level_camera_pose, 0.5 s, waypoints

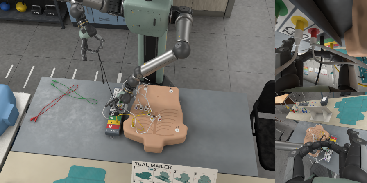R -231 1036 1024, 42 62 -66, -91 28 -32, 0, tips 0 -9 130, 23 77 145, 0 4 132, -23 78 146. L -161 1493 940, -47 71 -52, 70 -6 -71, 0, tips 0 8 126, 23 -78 145, 0 -3 128, -23 -78 145. Base. Camera 1571, -2 81 59, 100 2 0
R442759506542562434409528468000t500500500i500500500m500500500r500500500 L460873485453571448570494429000t500500500i500500500m500500500r500500500 B500500500

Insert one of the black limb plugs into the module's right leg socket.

R442759505542562434409528468000t500507496i500501500m500488492r500499500 L460874484453571448570494429000t500479485m500531471r500499500
